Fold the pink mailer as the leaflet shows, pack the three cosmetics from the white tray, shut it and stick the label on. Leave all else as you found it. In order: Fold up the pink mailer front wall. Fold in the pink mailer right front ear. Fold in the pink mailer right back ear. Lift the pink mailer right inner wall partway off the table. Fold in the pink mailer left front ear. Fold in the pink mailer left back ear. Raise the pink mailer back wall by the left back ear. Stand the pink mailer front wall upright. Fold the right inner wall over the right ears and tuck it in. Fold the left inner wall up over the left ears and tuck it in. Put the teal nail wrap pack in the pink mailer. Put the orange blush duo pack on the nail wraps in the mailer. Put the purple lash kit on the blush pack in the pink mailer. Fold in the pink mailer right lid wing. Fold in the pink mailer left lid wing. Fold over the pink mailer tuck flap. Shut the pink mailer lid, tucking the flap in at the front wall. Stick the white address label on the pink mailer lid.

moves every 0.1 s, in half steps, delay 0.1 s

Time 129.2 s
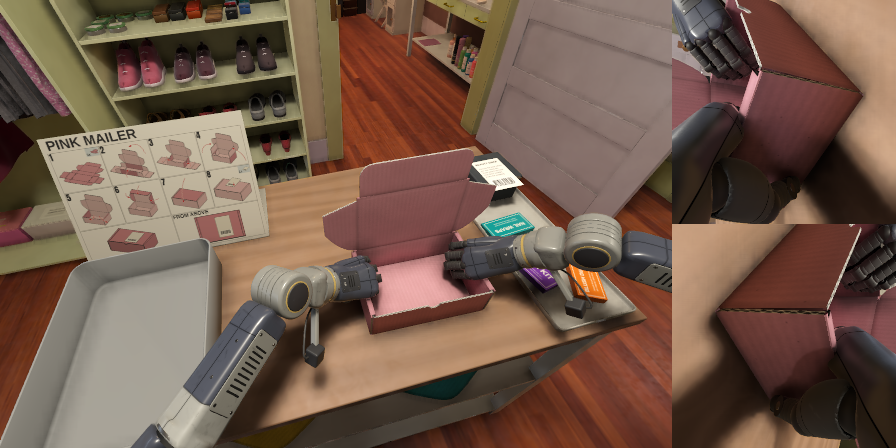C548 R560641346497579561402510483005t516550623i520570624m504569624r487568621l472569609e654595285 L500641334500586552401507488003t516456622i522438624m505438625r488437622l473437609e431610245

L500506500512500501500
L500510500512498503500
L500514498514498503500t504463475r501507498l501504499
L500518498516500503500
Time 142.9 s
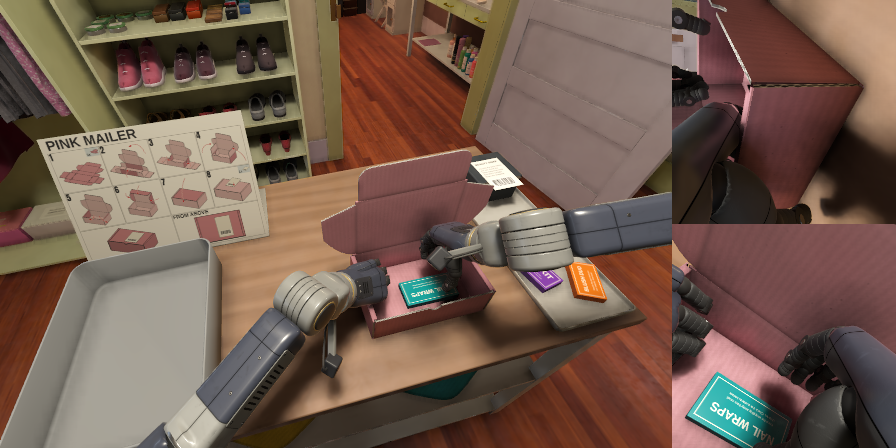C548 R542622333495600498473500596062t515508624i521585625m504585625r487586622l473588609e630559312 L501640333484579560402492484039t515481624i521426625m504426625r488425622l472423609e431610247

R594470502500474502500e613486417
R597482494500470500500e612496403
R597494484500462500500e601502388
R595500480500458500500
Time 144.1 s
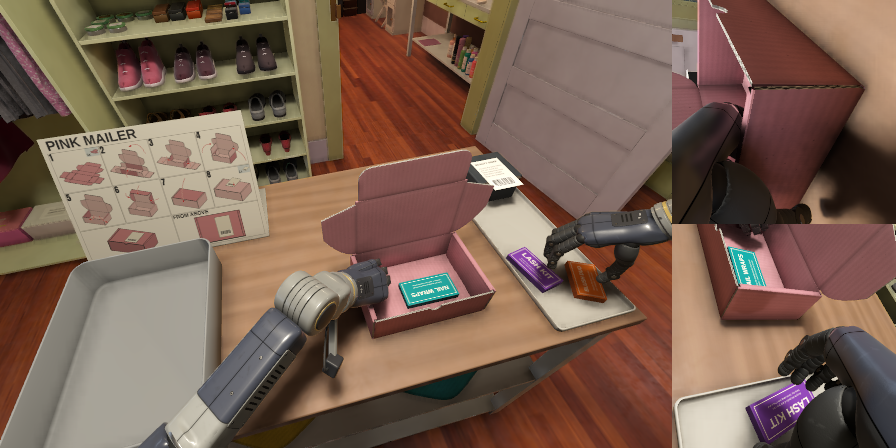C548 R602622328497600495411499546062t515508624i521585625m504586625r487586622l473588609e669574257 L501639333484579560402492484039t515481624i521426625m504426625r488425622l472423609e431610247

R585534517500468498500e495526512
R565540514500476498500e495522514
R532544506500488498500e495520510
R508536500500496498500e496518506
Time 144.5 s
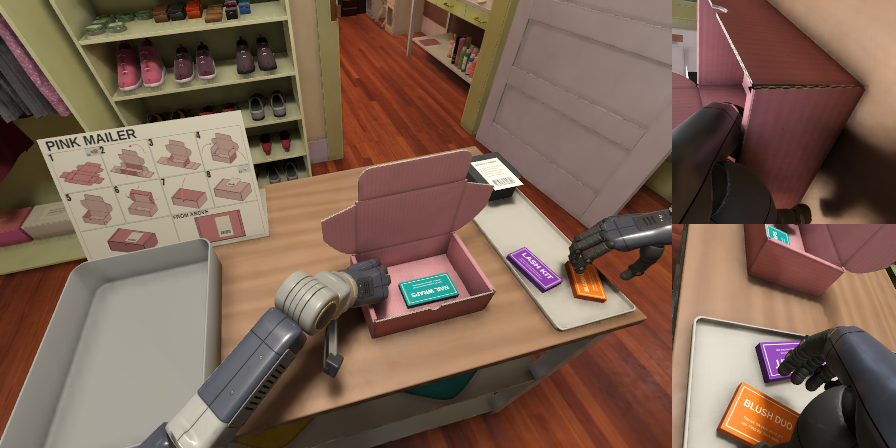C548 R618630332498600495404499527062t515508624i521585625m504586625r487586622l473588609e669580257 L501639333484579560402492484039t515481624i521426625m504426625r488425622l472423609e431610247

Re498508504
hold
hold
hold
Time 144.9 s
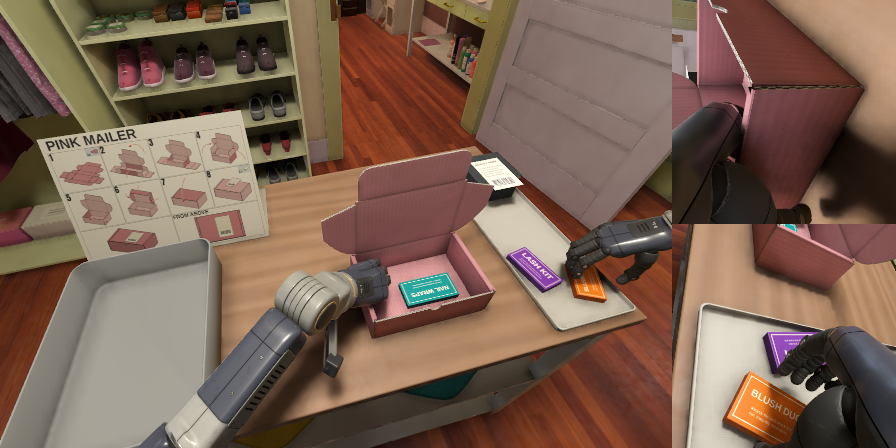C548 R618634332498600494404500527062t515508624i521585625m504586625r487586622l473588609e668582258 L501639333484579560402492484039t515481624i521426625m504426625r488425622l472423609e431610247

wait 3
R494514494t500499500i500501500m500501500r500501500l500501500
R493528490
R495530490
R498524496
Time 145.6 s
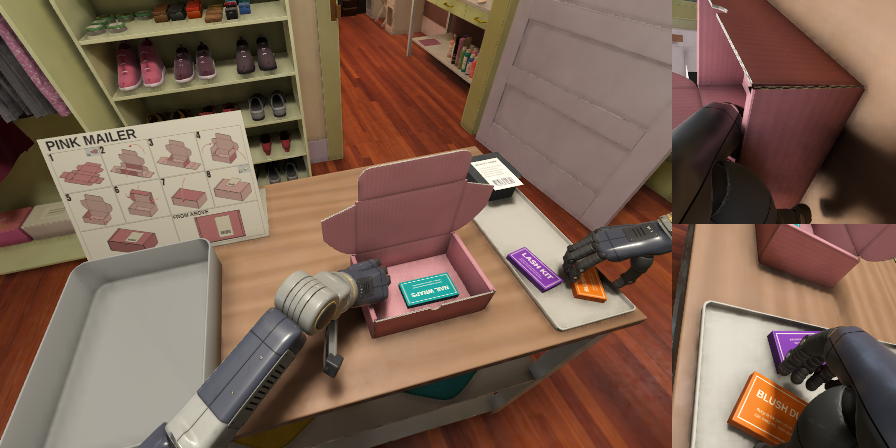C548 R617637331498600494404500527064t515507624i521586625m504586625r487587622l473589609e668584257 L501639333484579560402492484039t515481624i521426625m504426625r488425622l472423609e431610247

R500514498
R500506498
R500502498
Re502494502
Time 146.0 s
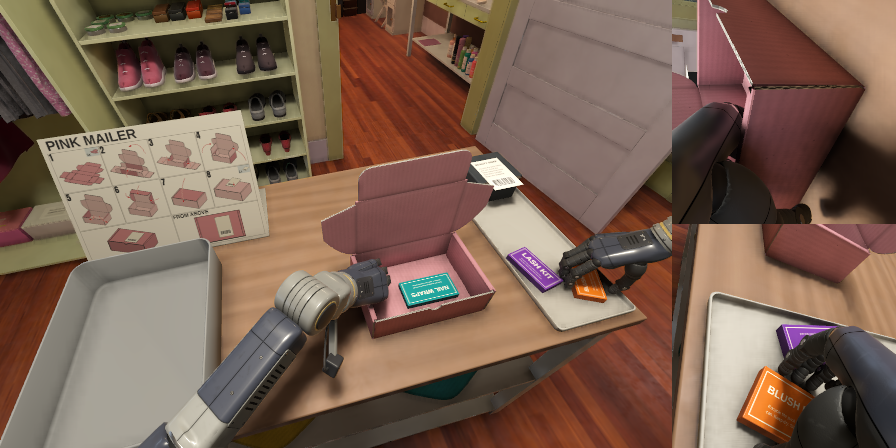C548 R617641330498600494404500526064t515507624i521586625m504586625r487587622l473589609e667587257 L501639333484579560402492484039t515481624i521426625m504426625r488425622l472423609e431610247

hold
hold
Rt500505500i500496500m500496500r500496500l500498500
Rt500506500i500495500m500495500r500495500l500497500
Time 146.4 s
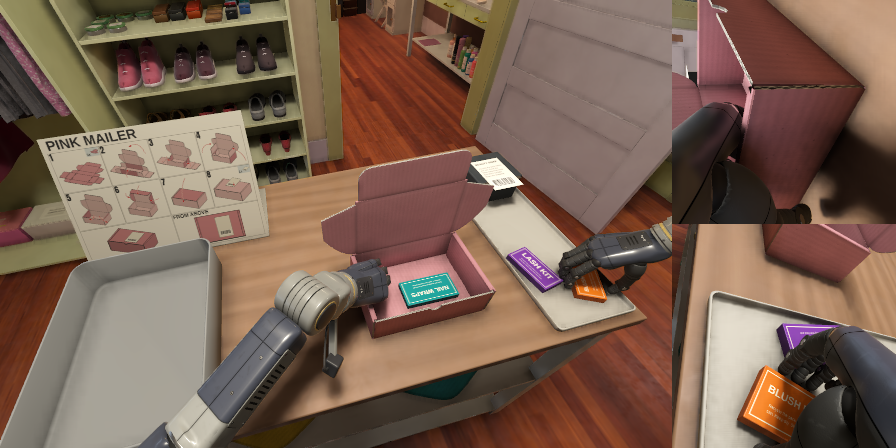C548 R617641331499600495404500527064t515507624i521586625m504586625r487587622l473589609e668586257 L501639333484579560402492484039t515481624i521426625m504426625r488425622l472423609e431610247

Ri500495500m500495500r500495500l499497500
Rt500505500i500495500m500495500r500495500l499496500
Rt500504500i500495500m500495500r500495500l500496500
Rt500504500i500495500m500495500r500495500l500496500
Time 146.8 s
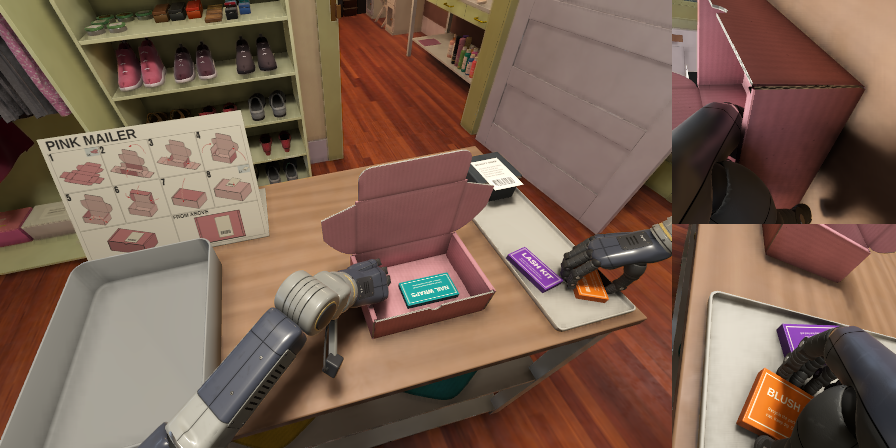C548 R617641331498600494404500527050t515514624i521579625m504580626r487580622l473583610e668586257 L501639333484579560402492484039t515481624i521426625m504426625r488425622l472423609e431610247

Rt499500500i500499500m500499500r501500500l500495500
R500498498t500506500i500499500r500499500l500494500
Rt501511499i500496500m500498499
Rt501514498i500494499m500497499
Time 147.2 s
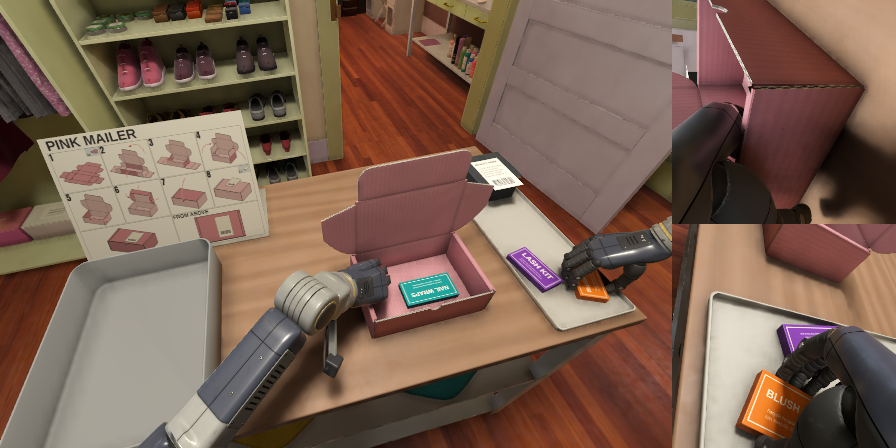C548 R617641330499600494404500526049t515515625i521578626m504579626r487579622l473576609e668586257 L501639333484579560402492484039t515481624i521426625m504426625r488425622l472423609e431610247

Rt501512498m500496499
Rt501513498i500492499m500494499r500498499l500498500
hold
hold
hold
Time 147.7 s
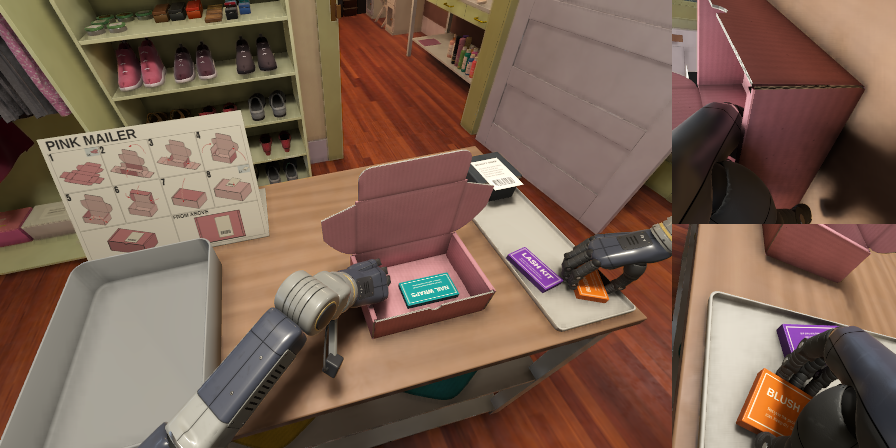C548 R617641330499600494404500526047t516516624i521578625m504578625r487579621l473574609e668586257 L501639333484579560402492484039t515481624i521426625m504426625r488425622l472423609e431610247

hold
R498478498
R496456498
R484444495502498500500
R469442490502494500500e503470510
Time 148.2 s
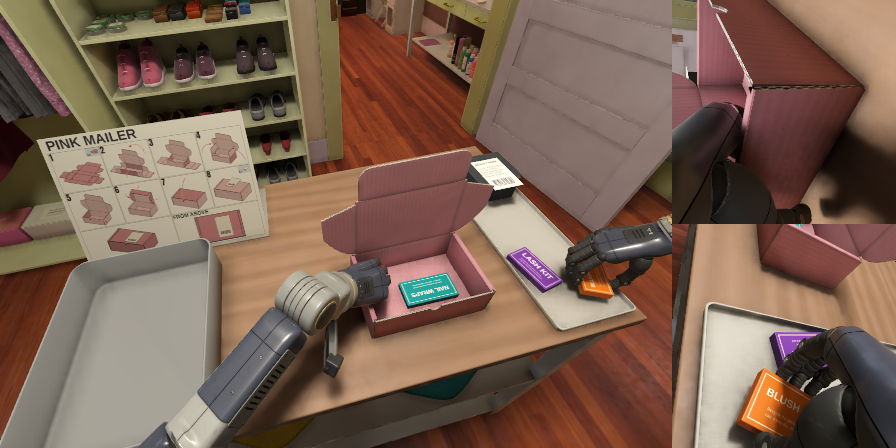C548 R617635330499600495404500526047t516516624i521578625m504578625r487579621l473574609e668584257 L501639333484579560402492484039t515481624i521426625m504426625r488425622l472423609e431610247

R445446485500490500500e501468524
R425452481500488500500t499513498e498474532
R411458480500486500500e493480544
R409460482500484500500e491476552
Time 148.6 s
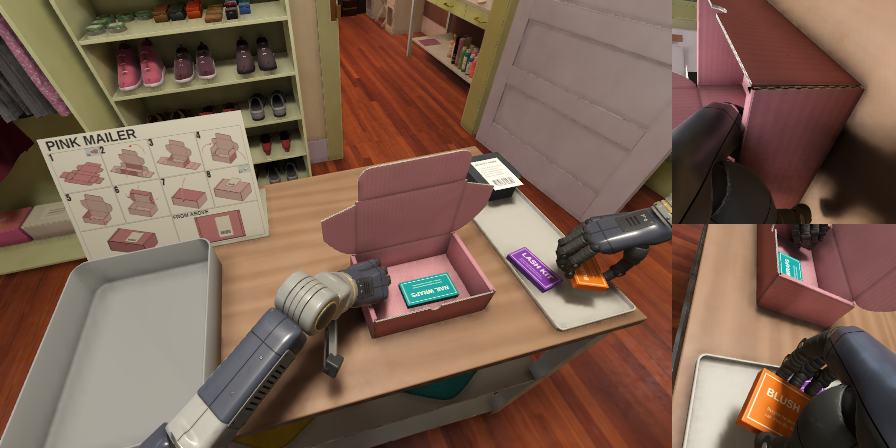C548 R601623327499600495402500517047t516516624i521578625m504578625r487579621l473574609e668577263 L501640333484579560402492484039t515481624i521426625m504426625r488425622l472423609e431610247

R407468488500484500500e484480563
R404478494500484502500e478488571
R402488500500482502500e467490582
R402496504500482502500e459494586
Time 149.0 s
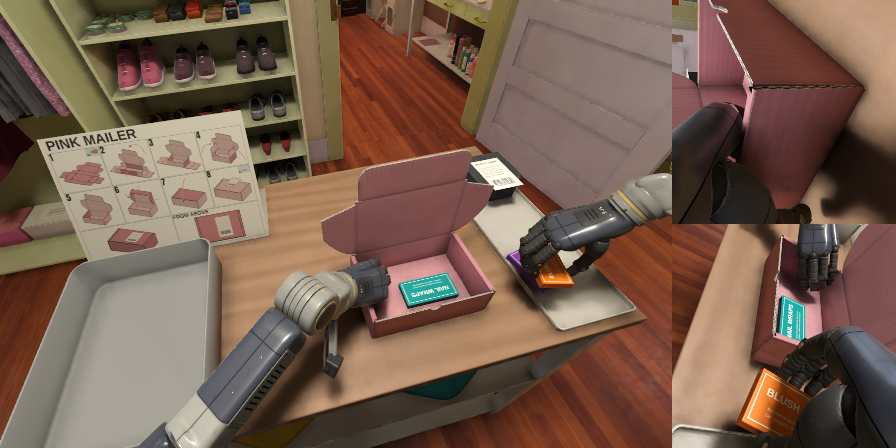C548 R583618326500600495400500506047t515516624i521578625m504578625r487579621l473574609e665574274 L501639333484579560402492484039t515481624i521426625m504426625r488425622l472423609e431610247

R401500508500482500500e451498587
R401500508502482500500e441498587
R401500508502482500500e435496582
R403500508500482502500e427496578
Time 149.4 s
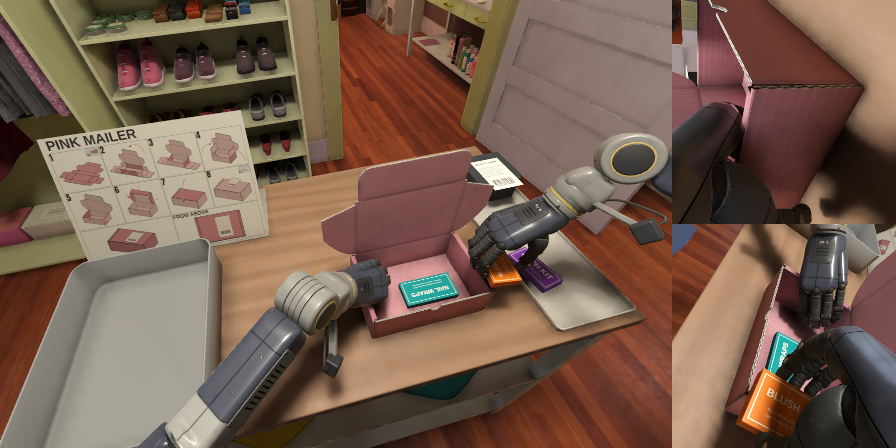C548 R559618328501600495400500490047t515516624i521578625m504578625r487579621l473574609e650572297 L501640333484579560402492484039t515481624i521426625m504426625r488425622l472423609e431609246

R405508508500482502500e421502571
R411520507502484500500e424508559
R436546504502490500500e446526537
R462566504500494502500e463540520
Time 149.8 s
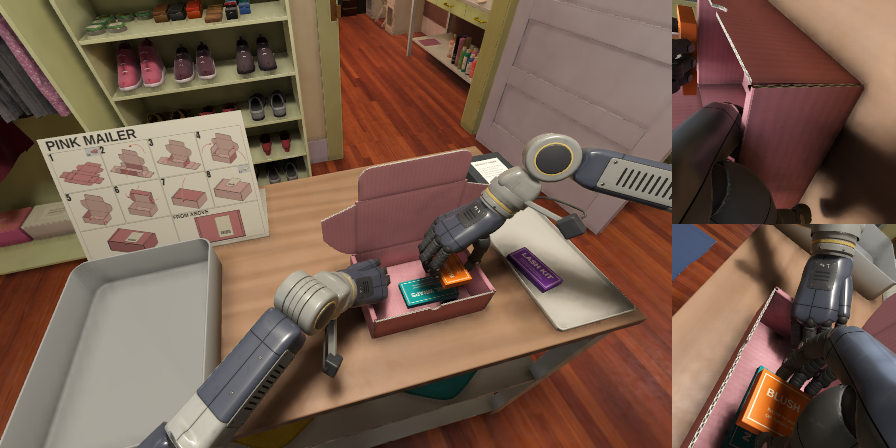C548 R540623330501600495402500479047t515516624i521578625m504578625r487579621l473574609e635574310 L501639333484579560402492484039t515481624i521426625m504426625r488425622l472423609e431609247

R484564501e482536507 L502500498
R494548502502498500500
R498534500
R500526498
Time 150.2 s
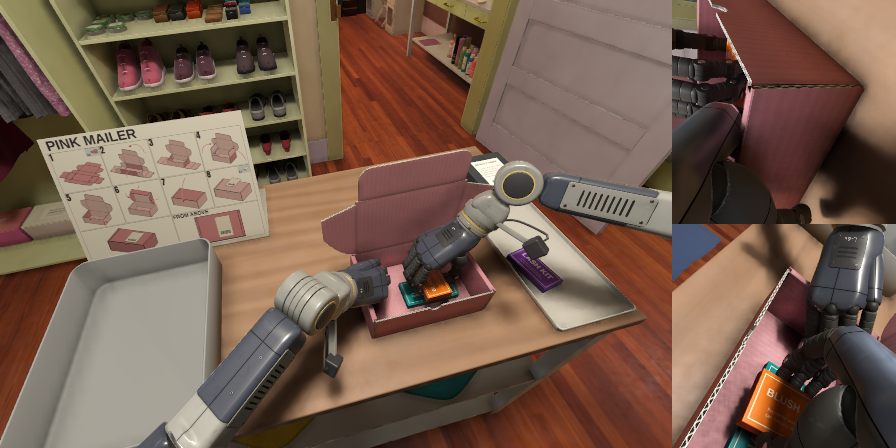C548 R538634330501600495403500477047t515516624i521578625m504578625r487579621l473574609e632579311 L501640333484579560402492484039t515481624i521426625m504426625r488425622l472423609e431610247

R500514498
hold
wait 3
Rt499510499i500494499m500496499
Rt500503500i500498500m500499500r500499500
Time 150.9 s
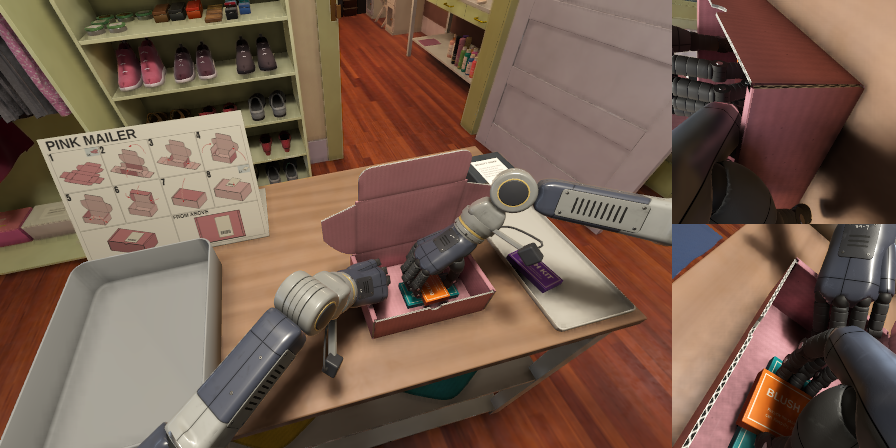C548 R537637331501600495403500477047t515516624i521578625m504578625r487579621l473574609e632581311 L501640333484579560402492484039t515481624i521426625m504426625r488425622l472423609e431610247

Rt500499500i500501500m500501500r500501500l500501500
Rt500498500i500503500m500502500r500503500l500503500
Rt500497500i500504500m500504500r500504500l500504500
Rt500496500i500504500m500504500r500505500l500505500
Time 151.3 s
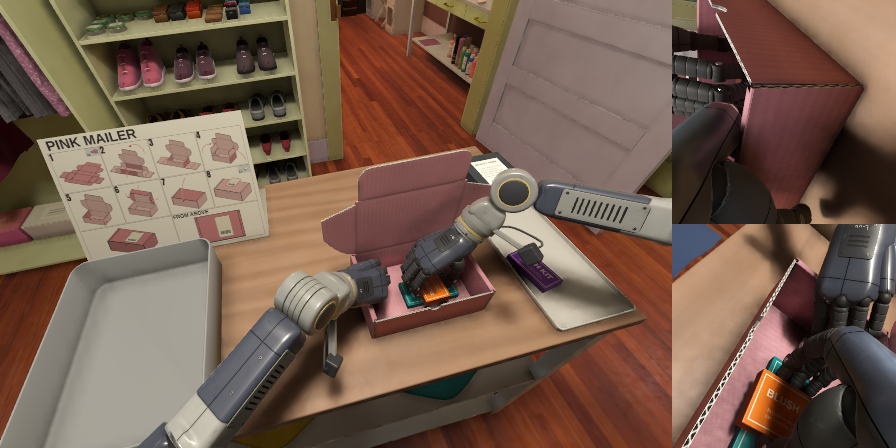C548 R537637331501600495403500477051t515514624i521579625m504580626r487580621l473575610e632581311 L501640333484579560402492484039t515481624i521426625m504426625r488425622l472423609e431610247

Rt500495500i500505500m500505500r500504500l500511500
hold
hold
hold
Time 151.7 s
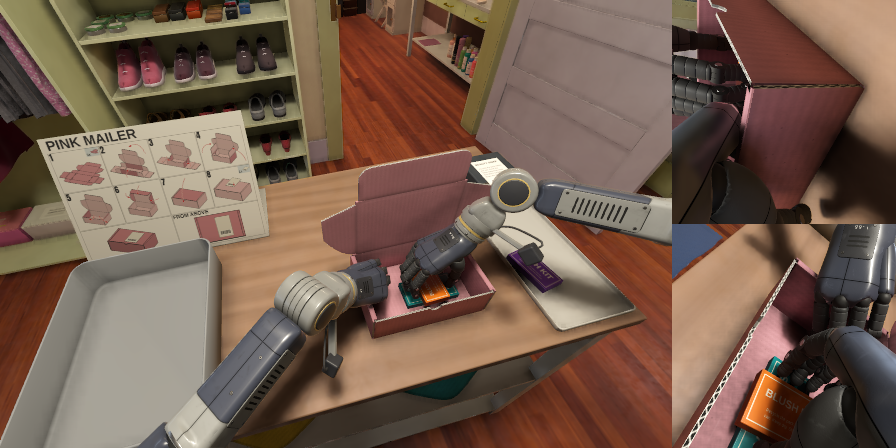C548 R538637331501600495403500477062t515508624i521585625m504585625r487585621l473588610e632581311 L501640333484579560402492484039t515481624i521426625m504426625r488425622l472423609e431610247

hold
R502496498
R502492498
R500478498
R502460498
R510438499e508468500
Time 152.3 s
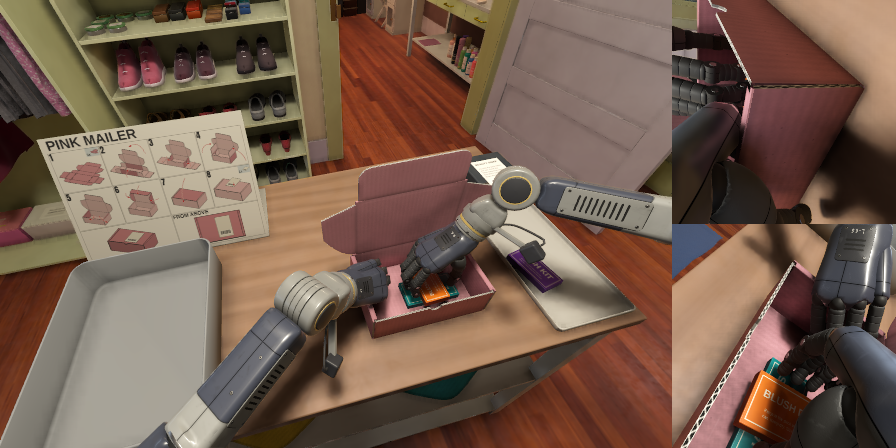C548 R538634331501600495403500477062t515508624i521585625m504585625r487585621l473588610e632579311 L501640333484579560402492484039t515481624i521426625m504426625r488425622l472423609e431610247

R524428503e516464495
R551440511500498500500e533472482
R575458517500494500500e544484473
R589474518500494500500e544494469
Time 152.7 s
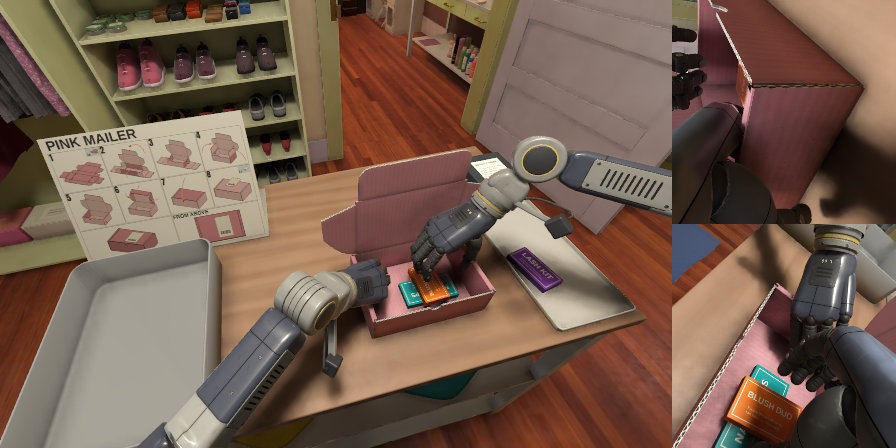C548 R543621332501600495403500477062t515508624i521585625m504585625r487585621l473588610e636574309 L501639333484579560402492484039t515481624i521426625m504426625r488425622l472423609e431609246

R593484516498494500500e544502465
R593492514500492500500e540506464
R594500510500490500500e534510466
R594502510500490500500e530508468
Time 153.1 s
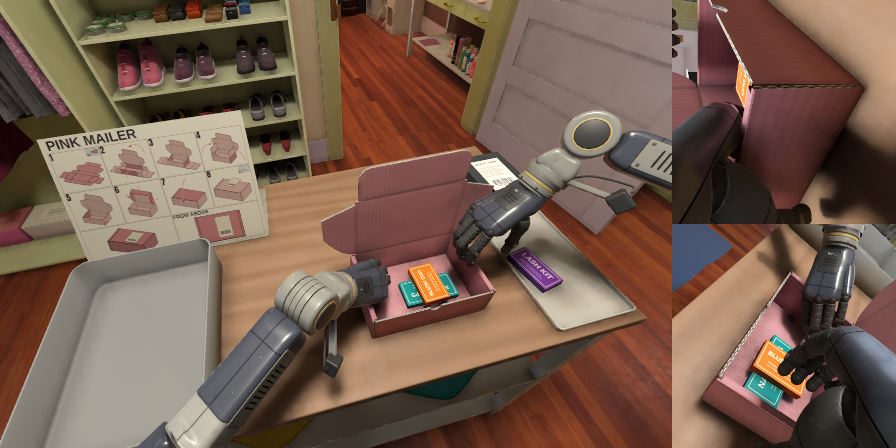C548 R563617336501600495404499472062t515508624i521585625m504585625r487585621l473588610e647574301 L501640333484579560402492484039t515481624i521426625m504426625r488425622l472423609e431610247

R592506510500490498500e528502470
R590512510500488498500e522504475
R585522511498488498500e515506481
R573542513500488500500
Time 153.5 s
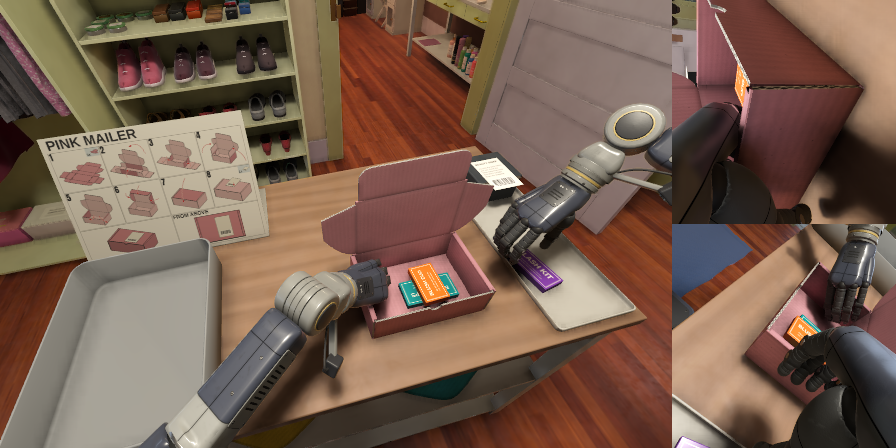C548 R584619338501600496407499464062t515508624i521585625m504585625r487585621l473588610e653575294 L501640333484579560402492484039t515481624i521426625m504426625r488425622l472423609e431610247

R556558509500488500500
R530558504500492498500
R510546501
R500524498
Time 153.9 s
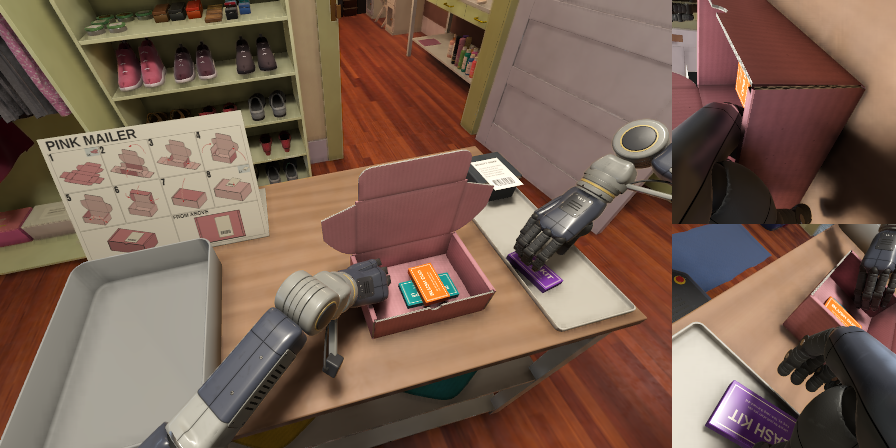C548 R596631341502600495410499457062t515508624i521585625m504585625r487585621l473588610e654582291 L501640333484579560402492484039t515481624i521426625m504426625r488425622l472423609e431610247

R498506498
hold
hold
R500514500500502500500e498502502
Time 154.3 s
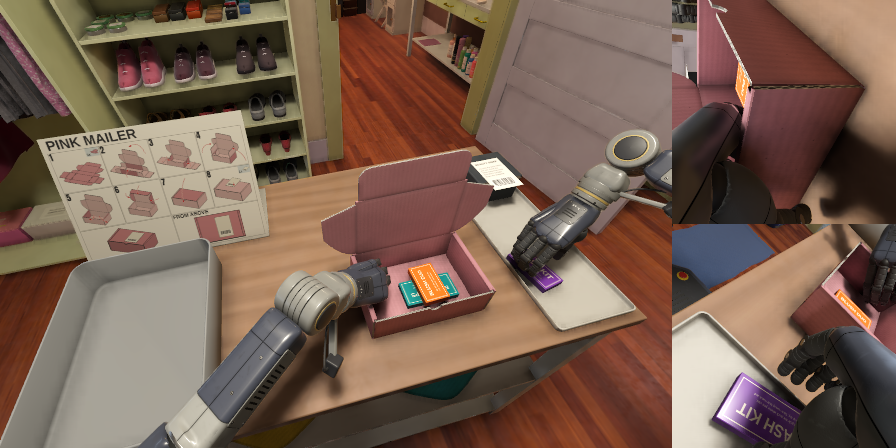C548 R596633341502600495410500457062t515508624i521585625m504585625r487585621l473588610e654582291 L501640333484579560402492484039t515481624i521426625m504426625r488425622l472423609e431610247

R500528500e498508500
R500526498500502500500e498510500
R500516498
R502506500
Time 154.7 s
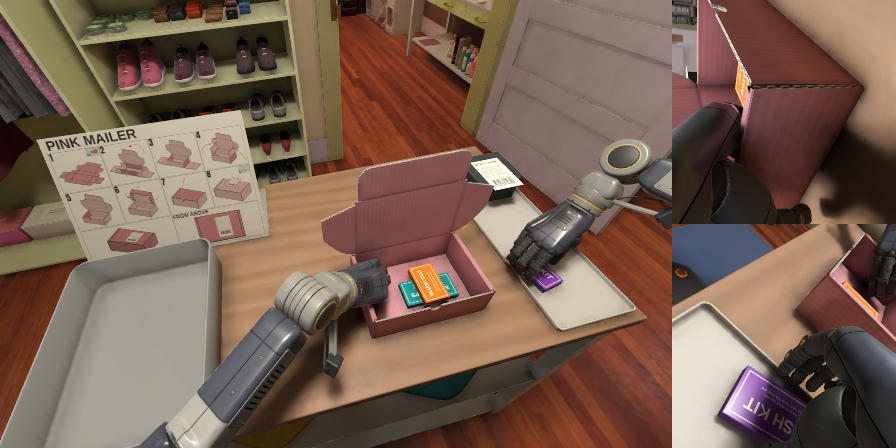C548 R596638341502600495409500458062t515508624i521585625m504585625r487585621l473588610e654583291 L501640333484579560402492484039t515481624i521426625m504426625r488425622l472423609e431610247

R506500500
R510498503
R514498505
R514498505
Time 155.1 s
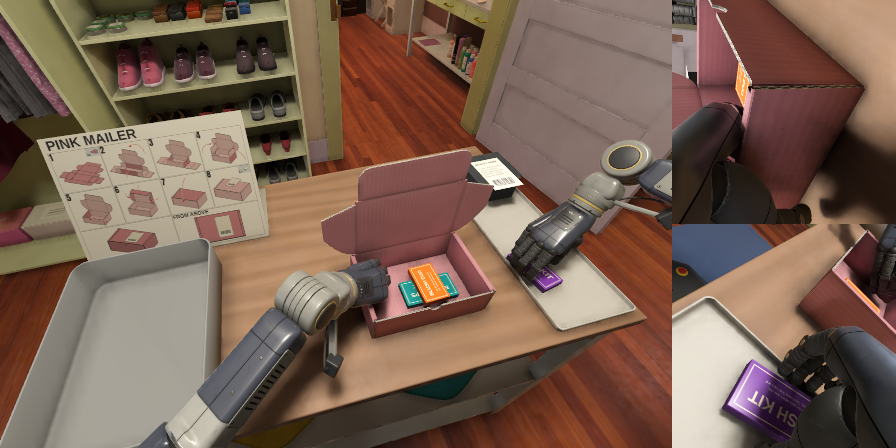C548 R598639342502600495409500458062t515508624i521585625m504585625r487585621l473588610e654584291 L501640333484579560402492484039t515481624i521426625m504426625r488425622l472423609e431610247

R510498503
R506504500
R500508498
R494508496
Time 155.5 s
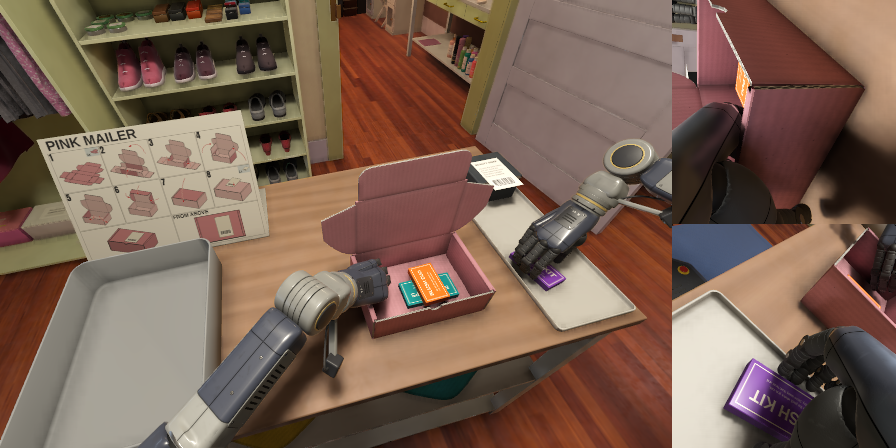C548 R600640342502600495409500458062t515508624i521585625m504585625r487585621l473588610e654584291 L501640333484579560402492484039t515481624i521426625m504426625r488425622l472423609e431610247

R488504493
R490502493
hold
hold
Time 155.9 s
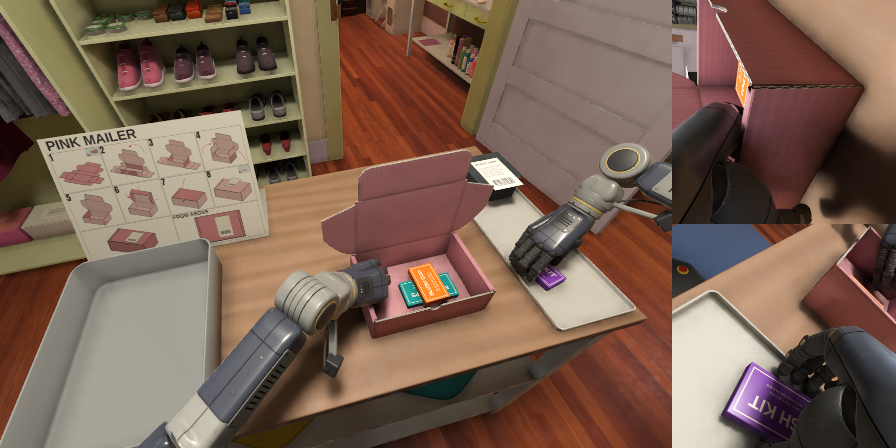C548 R598641342502600495409500458062t515508624i521585625m504585625r487585621l473588610e653585291 L501640333484579560402492484039t515481624i521426625m504426625r488425622l472423609e431610247

hold
Rt500506500i500495500m500495500r500495500l500496500
hold
R500496498t500506500i500495500m500495500r500495500
Rt500504500i500495500m500495500r500495500l499497500
Rt500504500i500495500m500495500r500495500l499497500
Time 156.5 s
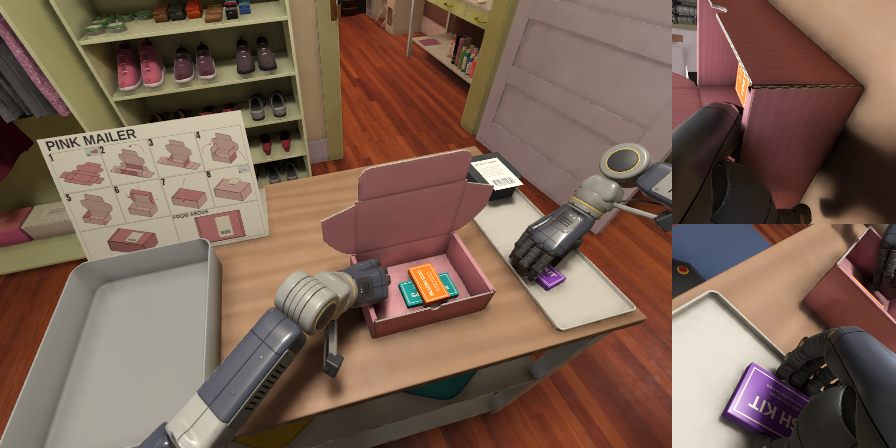C548 R598640342502600495409500458051t515514625i521580625m504580626r487580621l473584610e654585291 L501640333484579560402492484039t515481624i521426625m504426625r488425622l472423609e431610247

Rt500504500i500495500m500495500r500495500l500497500
Rt500499500i500501500m500498500r500495500l500497500
Rt500505499i500498499r500499500l500493500
Rt500511498i500496499m500499499
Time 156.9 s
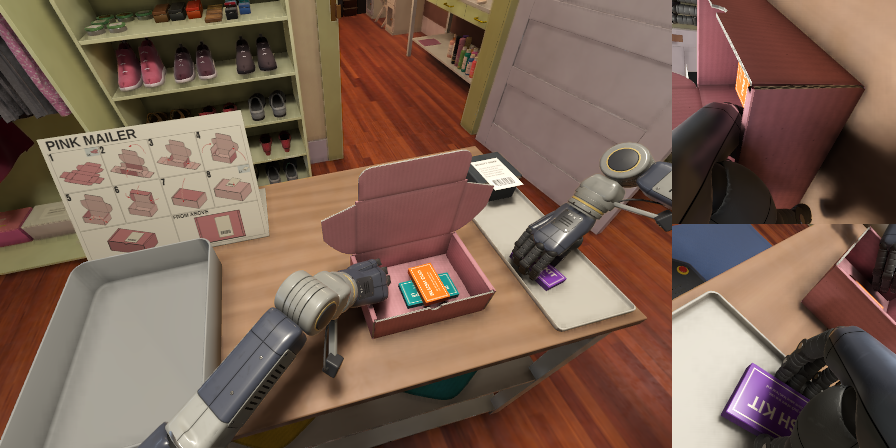C548 R598640342502600495409500458048t516514625i521577625m504577626r487575621l473579610e654585291 L501640333484579560402492484039t515481624i521426625m504426625r488425622l472423609e431610247

Rt500514498i500493499m500497499r501498500
R498500498m500496499
Ri500492500m500495499l500499500
hold
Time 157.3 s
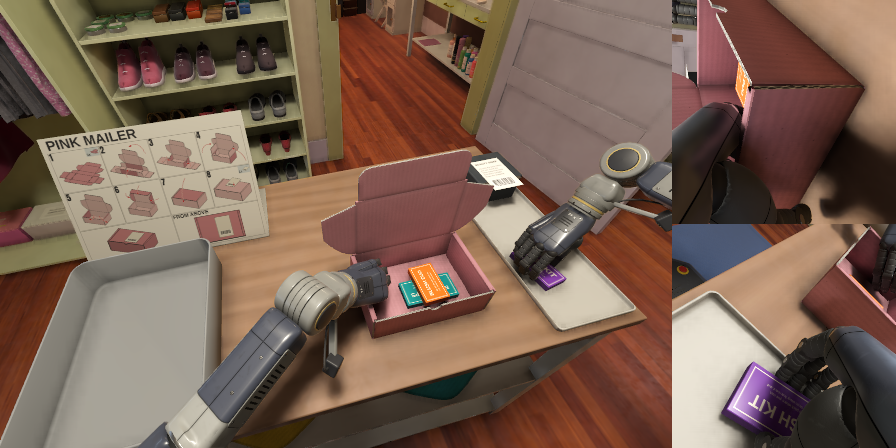C548 R598640342502600495409500458046t516516624i521577625m504577625r488576622l472574610e654585291 L501640333484579560402492484039t515481624i521426625m504426625r488425622l472423609e431610247

Rt500513498
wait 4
R500500498
hold
hold
R500480498
R500460498e504476502
R496446496500508500500e508470498
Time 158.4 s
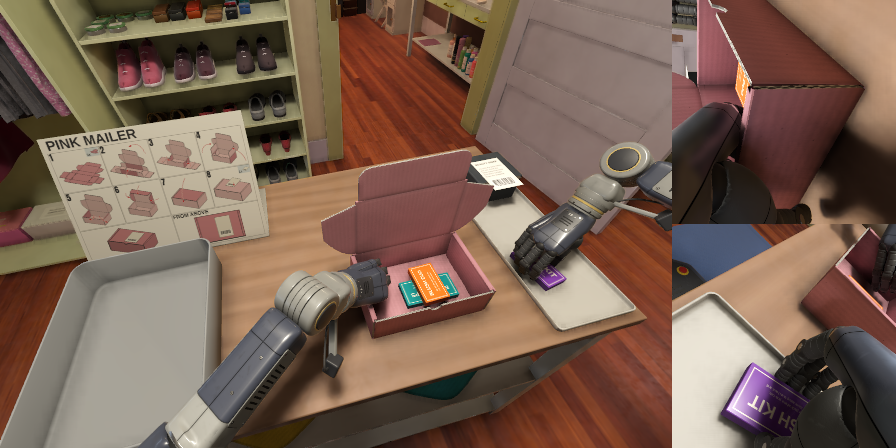C548 R598639342502600495409500458045t516516624i521576626m504576625r488575622l473573610e654585291 L501640333484579560402492484039t515481624i521426625m504426625r488425622l472423609e431610247

R490444495500516500500e510474493
R482450495500526500500
R476460493500534500500
R472464492500540500500
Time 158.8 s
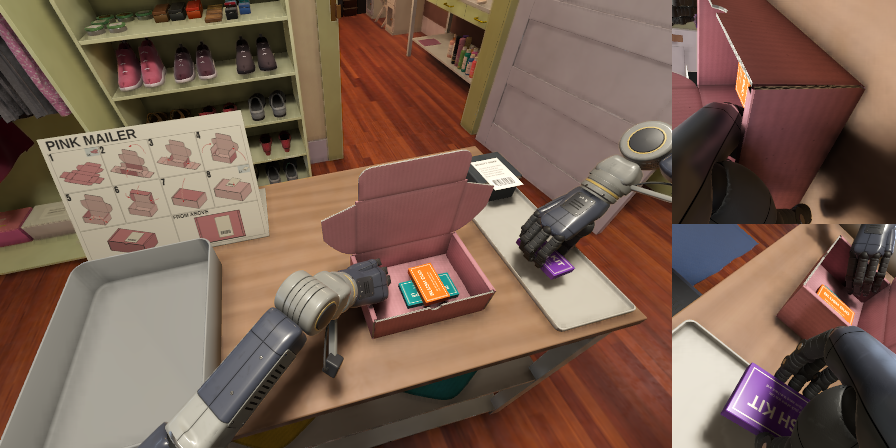C548 R596628341502600495405500468045t516516624i521576626m504576625r488575622l473573610e656579289 L501640333484579560402492484039t515481624i521426625m504426625r488425622l472423609e431610247

R470464492500542500500e518486475
R469466490500544500500e518482475
R465472490500544500500e513480481
R454480491500542502500e511480485
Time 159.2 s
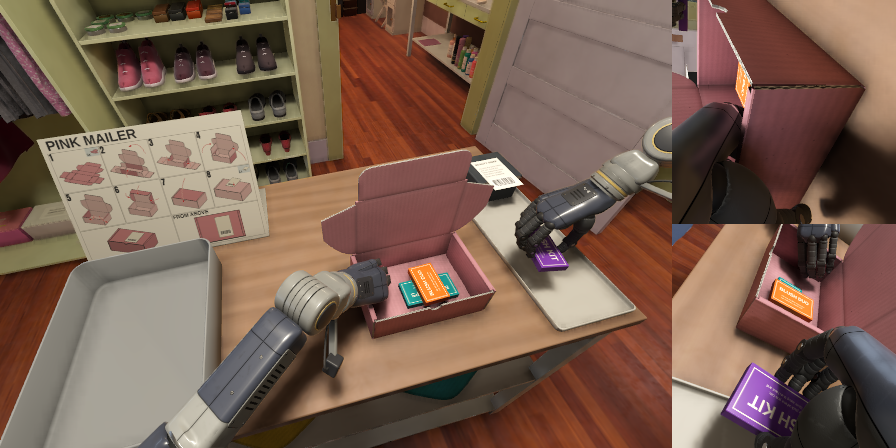C548 R590620340500600495400500499045t516516624i521576626m504576625r488575622l473573610e660576284 L501640333484579560402492484039t515481624i521426625m504426625r488425622l472423609e431610247

R446488491500542502500
R443496488500544500500
R441498488500544500500
R439500488500544500500e491456517
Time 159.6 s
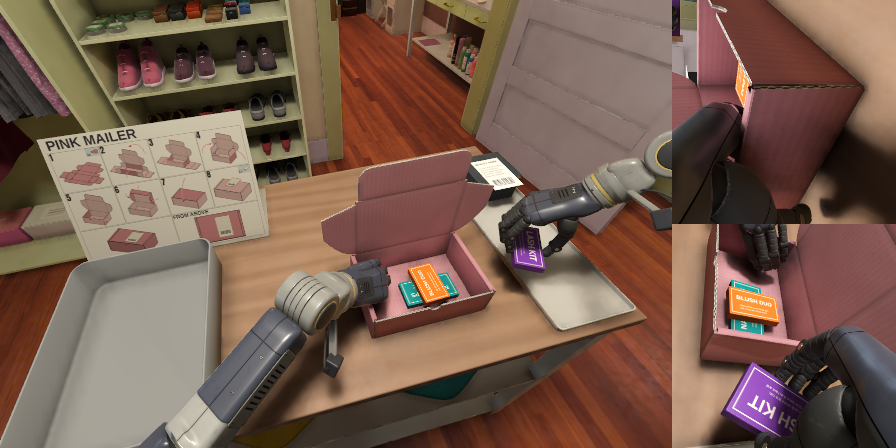C548 R579618338498600495405500531045t516516624i521576626m504576625r488576622l473573610e661571282 L501640333484579560402492484039t515481624i521426625m504426625r488425622l472423609e431609247

R438500490500544500500e482442527
R437500488500544500500e472438536
R437500488500544500500e463446544
R439500488500542502500e455476551
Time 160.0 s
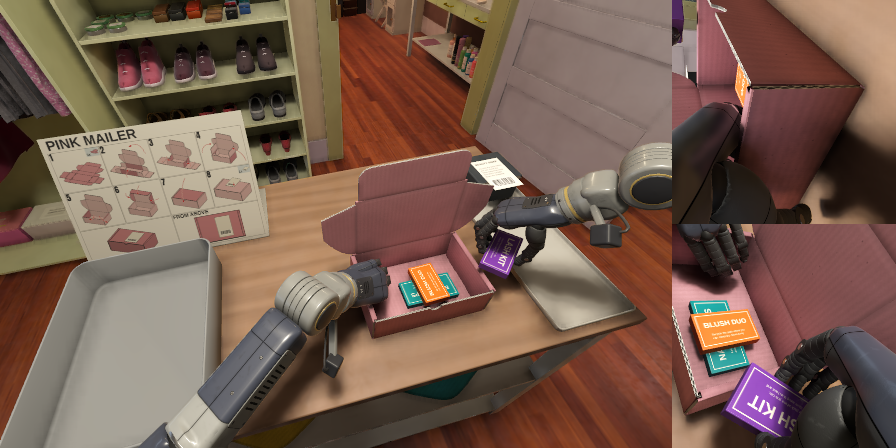C548 R564618336497600496423501563045t516516624i521576626m504576625r488576622l473573610e655556290 L501640333484579560402492484039t515481624i521426625m504426625r488425622l472423609e431610247

R439500488500544502500e448494559
R439498488500544502500e438496564
R438498490502544500500
R438500490502544500500
